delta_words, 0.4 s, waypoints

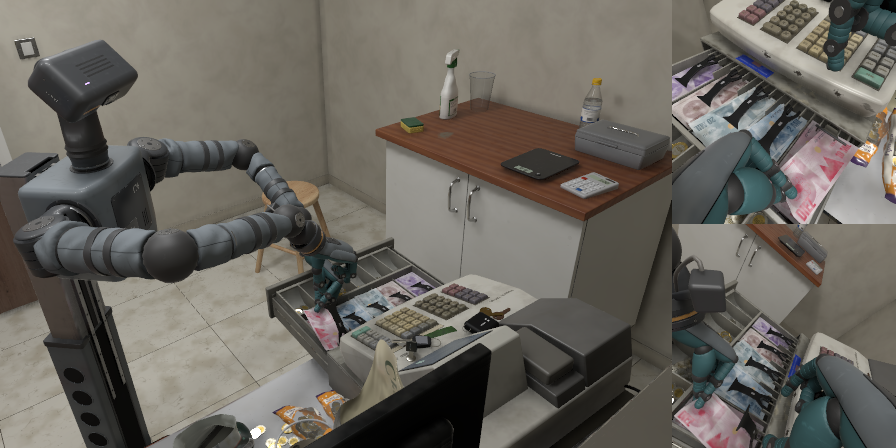R -31 694 959, 0 100 0, 84 0 55, 30, tips 15 16 124, 15 78 126, 6 43 74, -10 40 66, -21 39 60. L -73 819 1029, -29 74 -60, -95 -31 7, 0, tips 5 -46 124, 18 -41 122, 6 -47 63, -10 -43 56, -22 -42 51. Camera 922, -2 50 87, 100 4 0

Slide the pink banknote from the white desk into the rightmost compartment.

R right 1 open 1t500499500i500500500m500500500r500500500l500500499 L left 1 up 3 away 1 tipaway 1 ccw 5 tipright 1t511486496i501506497m501502500r500500501l500500500
